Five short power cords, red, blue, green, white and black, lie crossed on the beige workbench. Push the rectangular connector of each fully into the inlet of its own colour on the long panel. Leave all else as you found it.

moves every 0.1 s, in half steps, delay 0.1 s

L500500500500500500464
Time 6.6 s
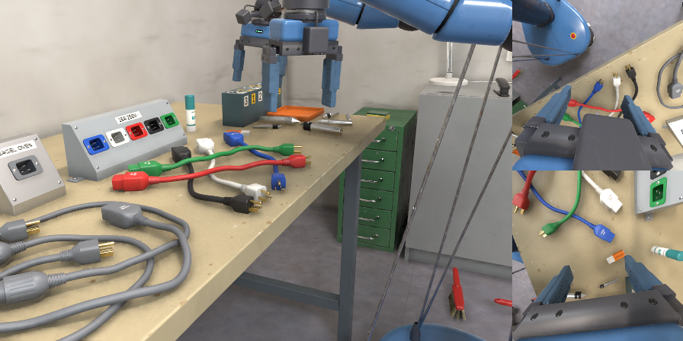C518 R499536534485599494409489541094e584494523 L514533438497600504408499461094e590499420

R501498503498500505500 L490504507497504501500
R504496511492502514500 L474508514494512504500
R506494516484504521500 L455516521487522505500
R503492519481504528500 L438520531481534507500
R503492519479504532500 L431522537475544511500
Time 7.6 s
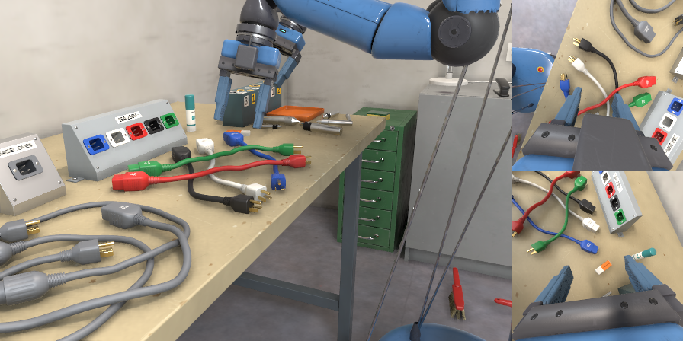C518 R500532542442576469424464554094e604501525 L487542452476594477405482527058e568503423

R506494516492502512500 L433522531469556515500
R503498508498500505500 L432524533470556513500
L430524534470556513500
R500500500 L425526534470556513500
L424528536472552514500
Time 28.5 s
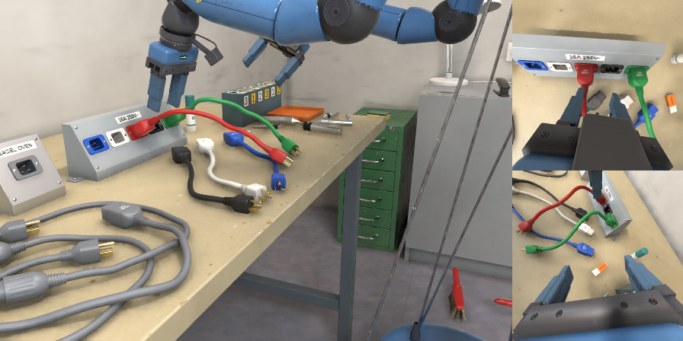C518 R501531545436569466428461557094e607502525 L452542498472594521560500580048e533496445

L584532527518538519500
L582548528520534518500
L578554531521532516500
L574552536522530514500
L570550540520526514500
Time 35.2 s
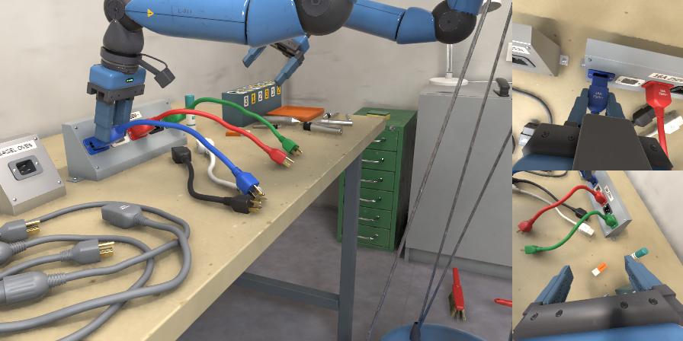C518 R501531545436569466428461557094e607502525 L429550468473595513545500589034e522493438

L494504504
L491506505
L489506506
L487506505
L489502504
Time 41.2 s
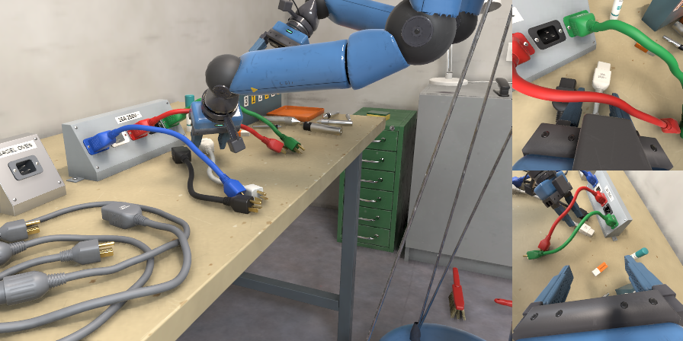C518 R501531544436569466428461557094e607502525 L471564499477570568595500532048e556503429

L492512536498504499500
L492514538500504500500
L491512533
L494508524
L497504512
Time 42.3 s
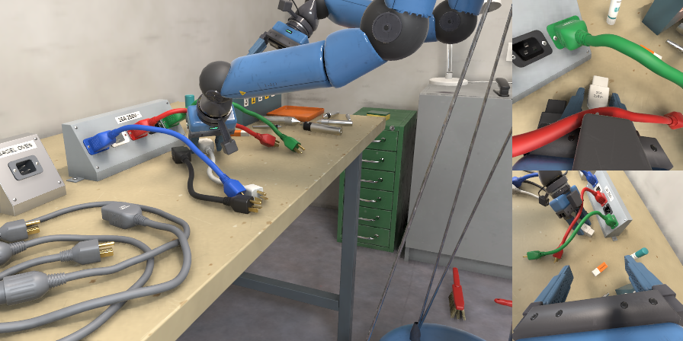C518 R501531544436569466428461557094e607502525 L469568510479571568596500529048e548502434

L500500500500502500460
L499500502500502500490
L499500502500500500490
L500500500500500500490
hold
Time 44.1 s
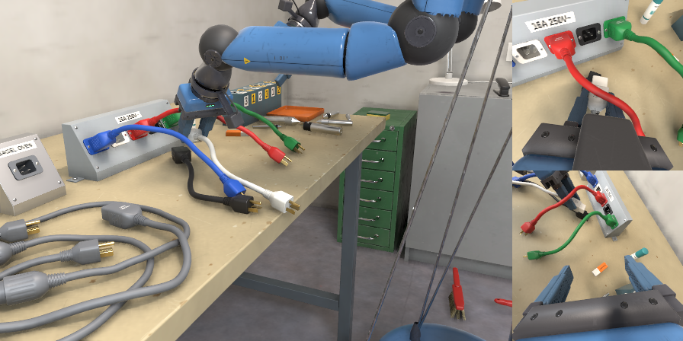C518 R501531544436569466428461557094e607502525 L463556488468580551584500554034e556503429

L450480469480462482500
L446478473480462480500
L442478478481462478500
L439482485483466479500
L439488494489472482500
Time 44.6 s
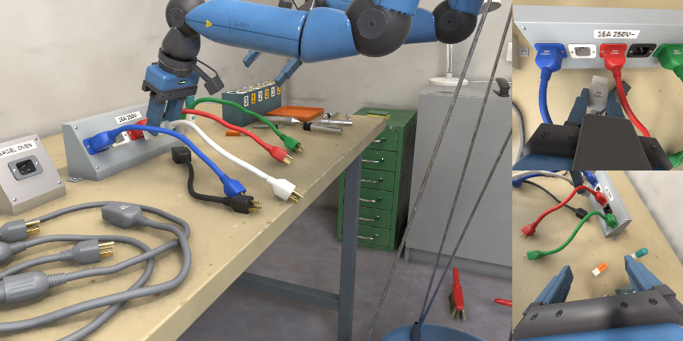C518 R501531544436569466428461557094e607502525 L448550480470593522559500581034e540500436

L448498503492480488500
L463504505494490493500
L480502504497496497500
hold
hold
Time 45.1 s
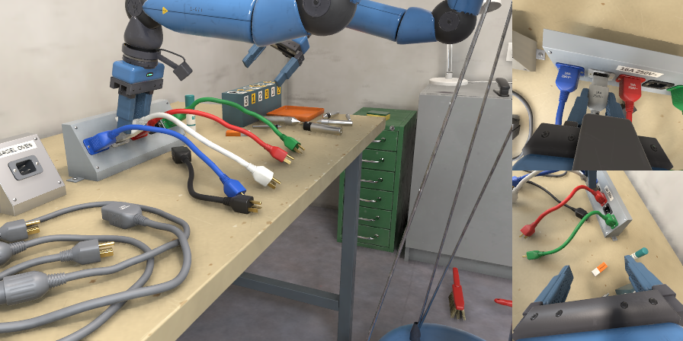C518 R501531545436569466428461557094e607502525 L436550480477597511545500589034e523493443

hold
hold
L498502504
L496504505
L491504505
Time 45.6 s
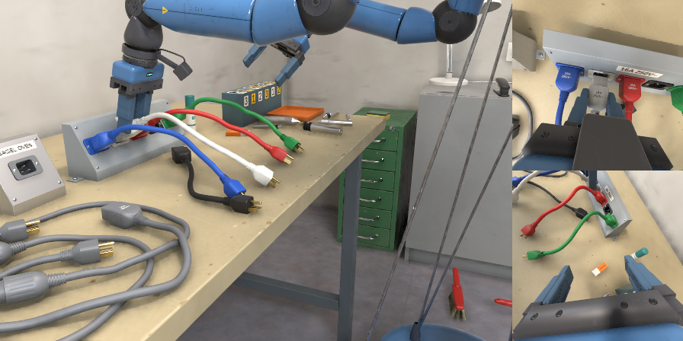C518 R501531544436569466428461557094e607502525 L436550481477597511545500589034e523493443

L489504504
L489506506
L489506506
hold
L494504504
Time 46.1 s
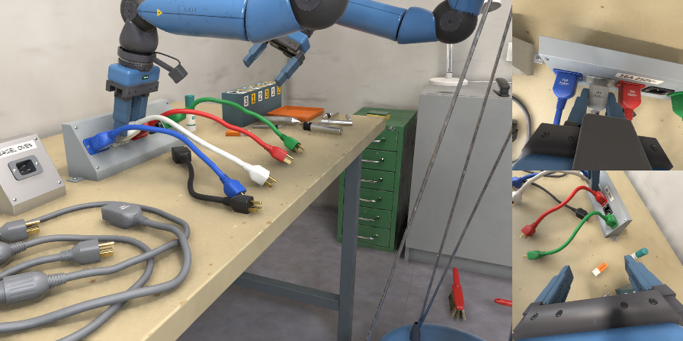C518 R501531544436569466428461557094e607502525 L434552482477597511545500589034e520491444

hold
hold
L489506504
L483510508
L481510509
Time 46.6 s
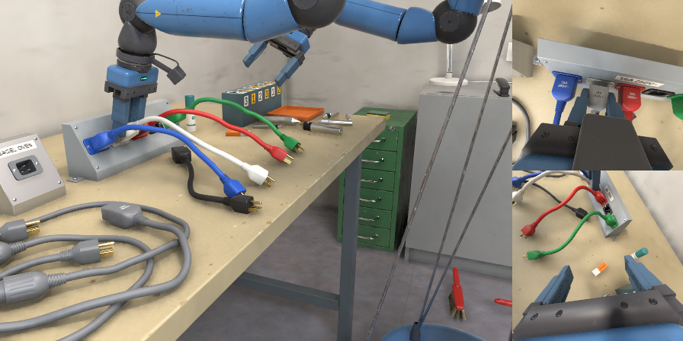C518 R501531544436569466428461557094e607502525 L433552483477597511545500589034e519490445

L478514510
L475516511
L475516511
L478514510
hold
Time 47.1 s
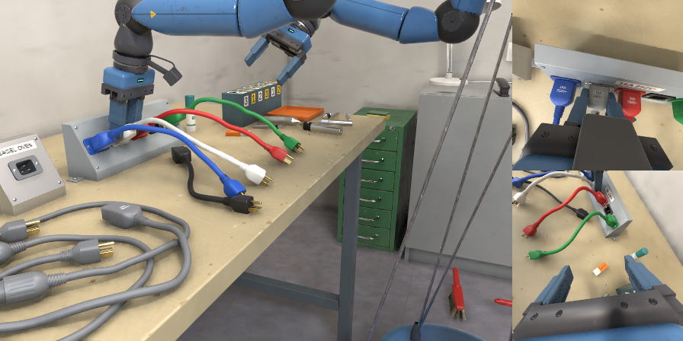C518 R502531544436569466428460557094e607502525 L431553483479597511545500589034e516488446

L487508505
L495502502
L500500500
L503496499
hold
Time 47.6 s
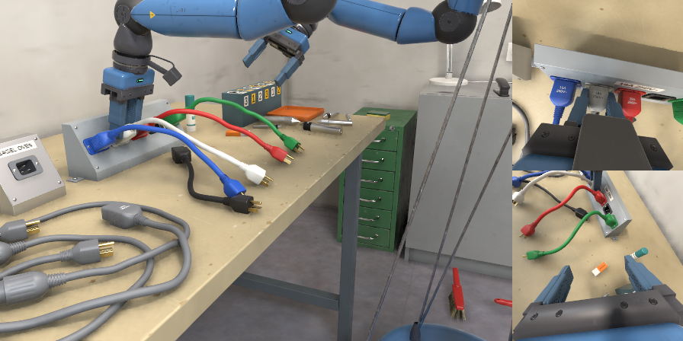C518 R501531545436569466428461557094e607502525 L431553483479597511545500589034e517489446

hold
hold
hold
L500498500500500500500
R502500501
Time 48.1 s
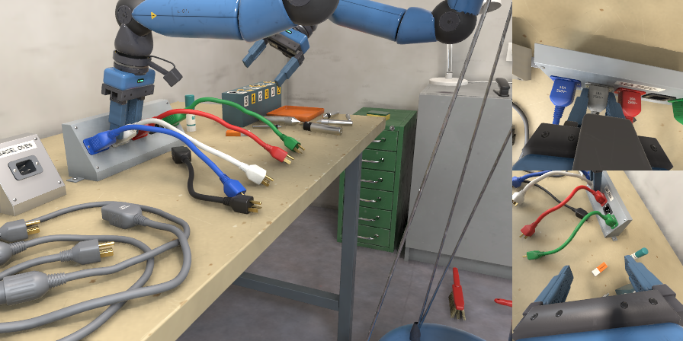C518 R501531545436569466428461557094e607502525 L431553483478597511545500589034e518489445

hold
hold
L500498500500500500514
hold
hold
hold
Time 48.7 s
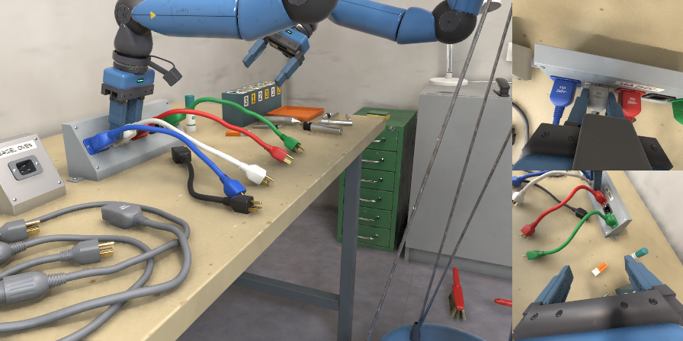C518 R501531545436569466428461557094e607502525 L431553483478597511545500589034e517489445

hold
hold
L503500499
L513488495501502503500
L529470489503502503500
R501498498 L549456485504506506500
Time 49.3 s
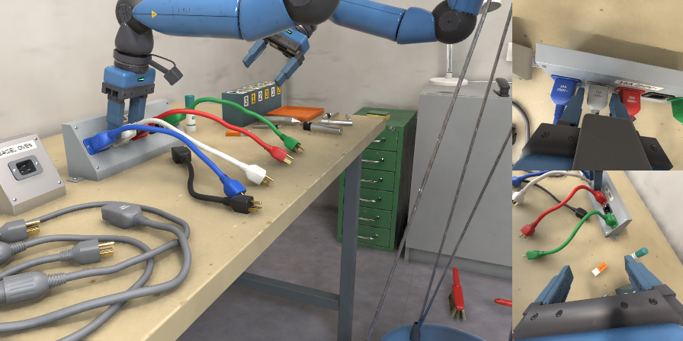C518 R501531545436569466428461557094e607502525 L432552483477597511546500589048e519490445

L565452483505510509500
L581456486509516515500
L589466492512524521500
L586490495516528523500
L576514497520532524500
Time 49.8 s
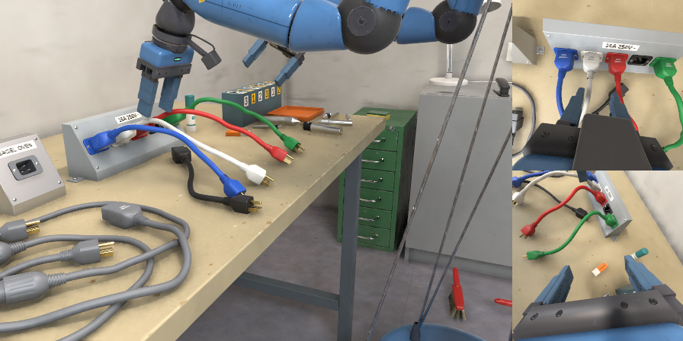C518 R501531544436569466428461557094e607502525 L451540479468592522557500582048e542501435

L560534503522536525500
R500500500 L541548512523536521500
L515554524520536518500
L493552539518538515500
L480542544512534508500
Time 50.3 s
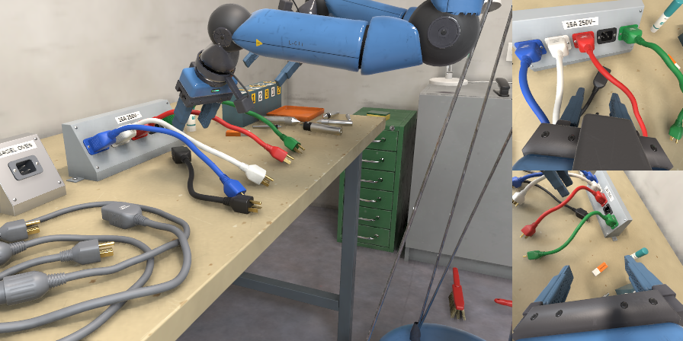C518 R501531544436569466428461557094e607502525 L465548480462579548578500562048e563504426

L474534539507526503500
L483520523504514502500
L495506506
L502498501500502500500
hold
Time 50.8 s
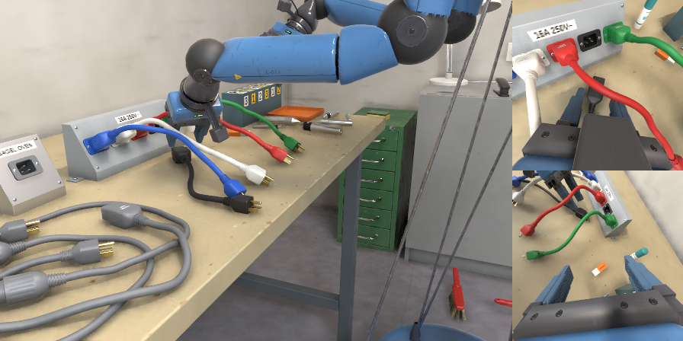C518 R501531545436569466428461557094e607502525 L460558489471572563591500543048e553503429

hold
L494512508500504500500
L489522515502508501500
L487530514502508501500
L491536511502508501500
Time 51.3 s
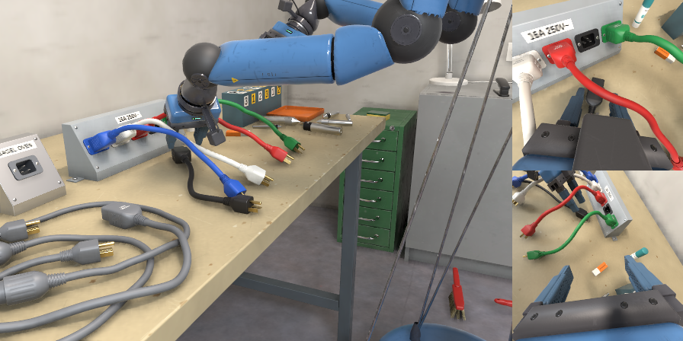C518 R501531544436569466428461557094e607502525 L460559490472572564592500540048e550503430

L494532508502506501500
L497526501
L500514500
hold
hold
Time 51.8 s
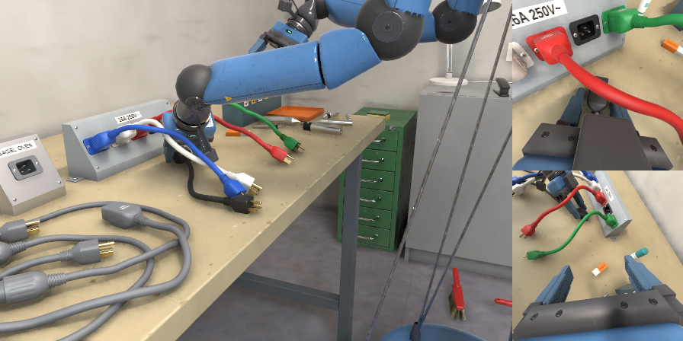C518 R501531545436569466428461557094e607502525 L458568493475571566594500535048e546502431

L501500498500502500460
L501500498500502500460
L500500500500500500460
hold
hold
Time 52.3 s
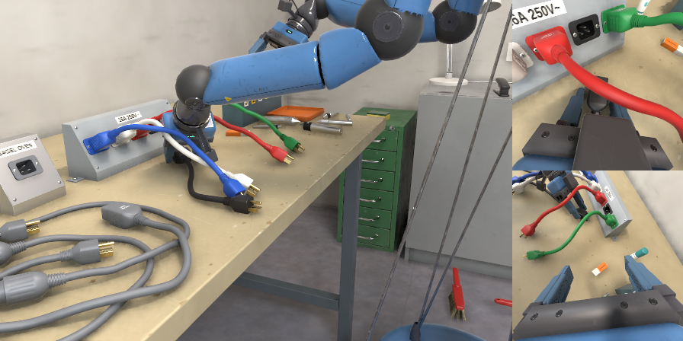C518 R501531545436569466428461557094e607502525 L458568493475571566594500535048e545502431

L500498500500500500463
hold
hold
hold
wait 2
R493498497501492507460 L504484491500502500500
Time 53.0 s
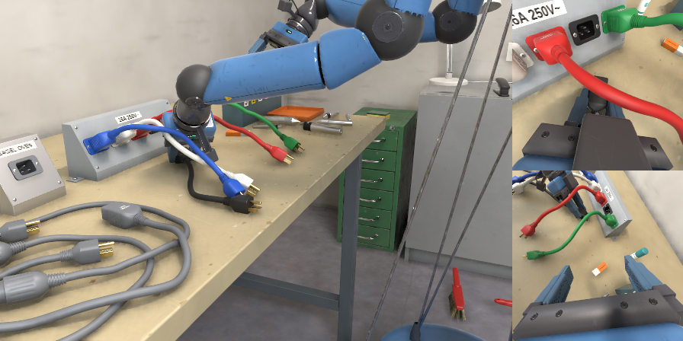C518 R501531545436569466428461557094e607502525 L458568493475571566594501535034e546502431

R485494495503484517460 L512466479501504498500
R481492494506478525460 L524452467503510499500
R480490491508472530500 L532442458504518502500
R481490489507468532460 L542440451504524502500
R481492489508468535473 L548440452504530500500
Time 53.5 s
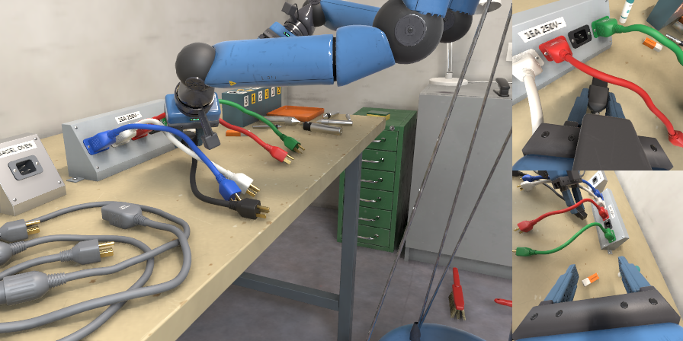C518 R497529543431557456428443540066e606501526 L464556484481570569597500525034e551503429

R483492490509466537500 L547438469506538501500
R484492491508466536500 L543436493506542501500
R484492491508466536500 L530440531507542499500
R487494490509466537500 L517448565510542498500
R487494490509466537500 L508458585510540498500
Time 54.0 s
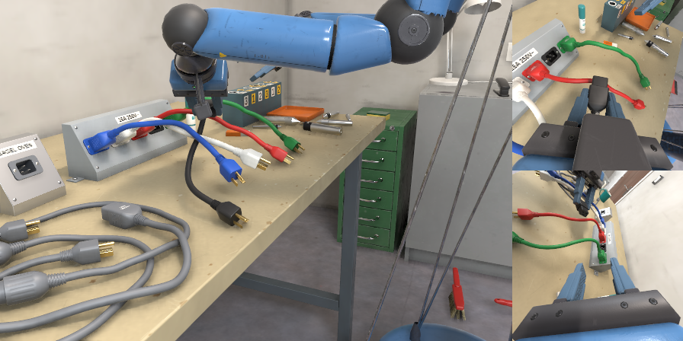C518 R492527540432537437444418512046e599499532 L475540483507565576600500490034e551503427

R485494489509464537500 L503466591510536498500
R486494487510464535500 L500474592508532497500
R490494484508466535500 L502480593507528499500
R490496482507468532500 L506484584505522498500
R490498482508472530500 L509484572505516498500
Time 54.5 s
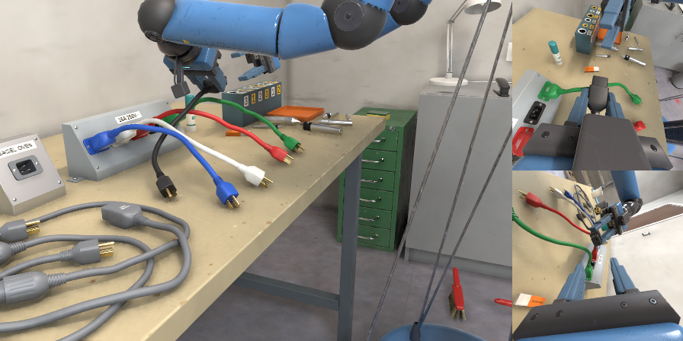C518 R488526536446522419475404491046e586492540 L476532508533558574592500460034e533498436

R490500482505480522500 L513484554503510499500
R492500483503488512500 L515488535
R497500488504494506500 L511492518502502501500
hold
hold
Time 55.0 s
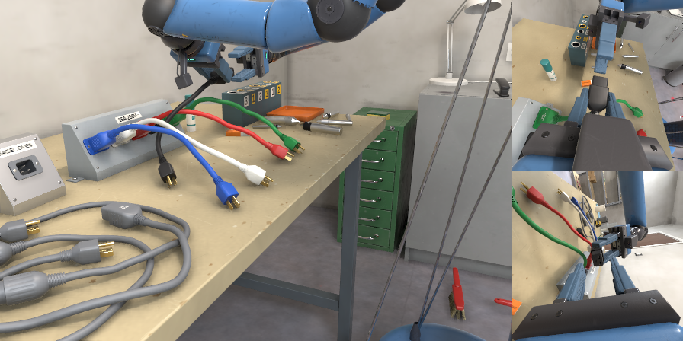C518 R486526532454518413492402484046e575484545 L479530519538557573589500454034e529495442

hold
R489504482
R480506462
R479506455
R482506461
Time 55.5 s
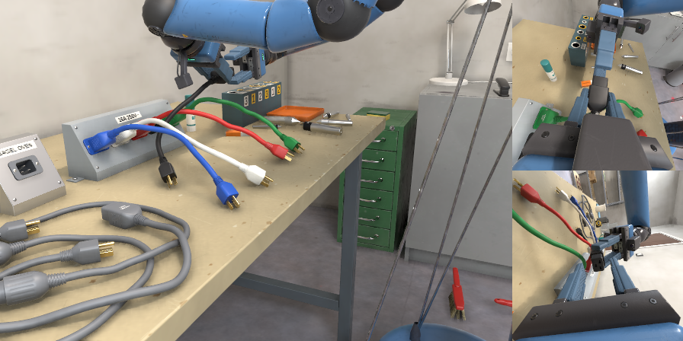C518 R483527527454518413492402484046e574484543 L479530519538557573589500454034e529495442

R490504478
hold
hold
R502500501500500500460
R500500500500500500460
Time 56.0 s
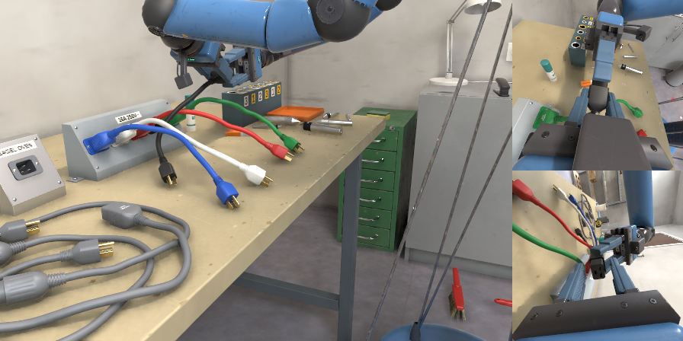C518 R481528523454518413492402484046e573484541 L479529519538557573589500454034e529495442

R500498500500498500460
hold
R500500500500500500500
R500500500500502500468
hold
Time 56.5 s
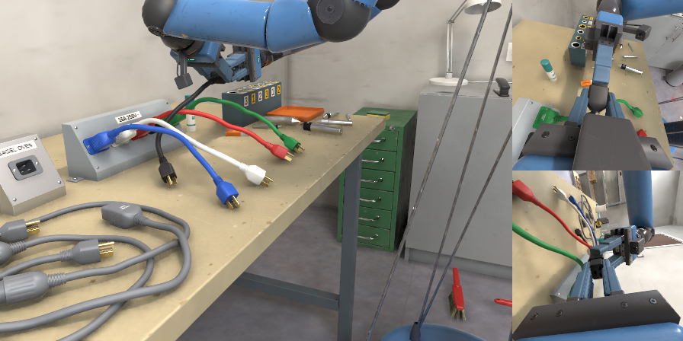C518 R481528523455518413492402484021e572483542 L479530519538557573589500454034e529495442

R500500500500500500500
hold
hold
L500500500500500500520
hold
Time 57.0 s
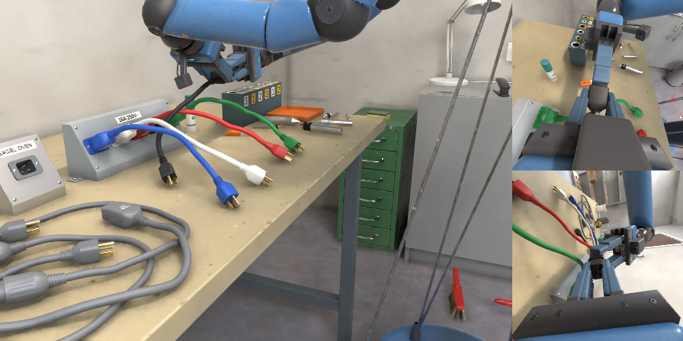C518 R481528523455518413492402484020e572483542 L479530519538557573589500454034e529495442

hold
hold
hold
hold
R500498500499500497500
R500498500492504483500
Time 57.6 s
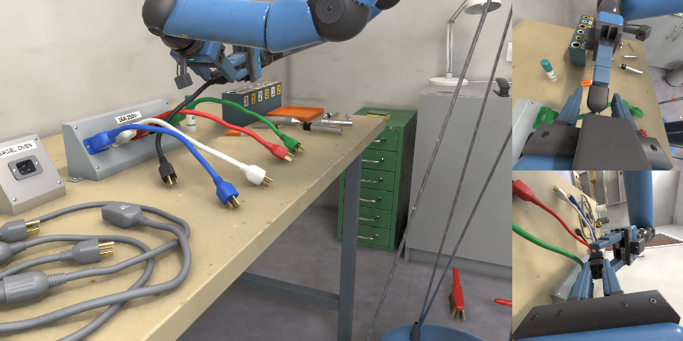C518 R481528523455518413491402484020e572483542 L479530519538557573589500454054e529495442

R502498501481508465500
R502500501468514439500
R500498500460516418500
R500498500456518412500
R500500500455520410500
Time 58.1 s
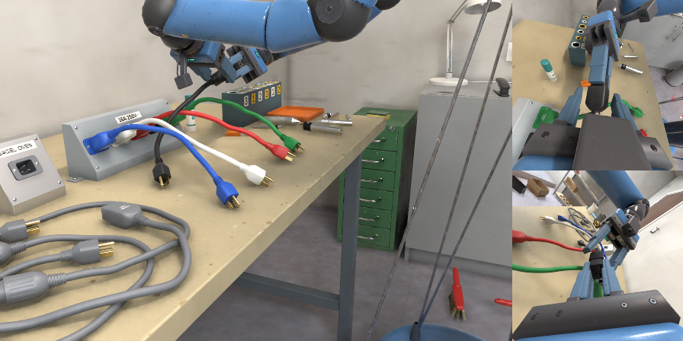C518 R481528523455518413442419513020e572483542 L479530519538557573589500454054e529495442

R502500501454520409500
R502498501454518409500
R502500501454518409500
R500500500454518409500
R500498500454518409500
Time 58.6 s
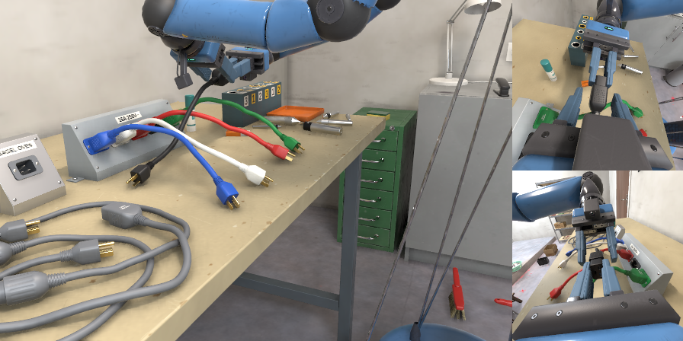C518 R481528523455518413412505547020e572483542 L479530519538557573589500454054e529495442

R500498500455518410500
R501500498455520410500
R501498498454520409500
R500498500453518411500
R500498500457518415500
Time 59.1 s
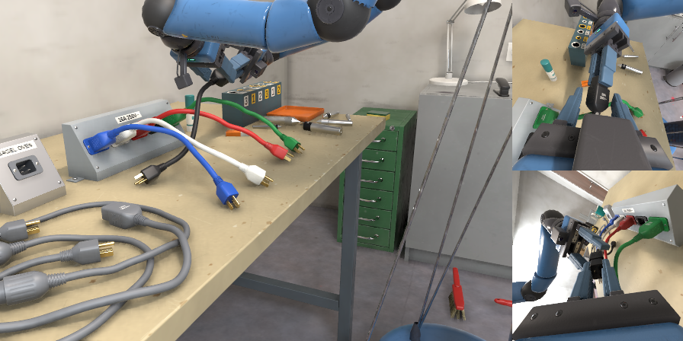C518 R481528523455518413463585537020e572483541 L479530519538557573589500454054e529495442

R502498501467514432500
R503500499477510454500 L502498501500500500460
R500498500487506476500 L502498501500500500460
L500500500500500500460
hold
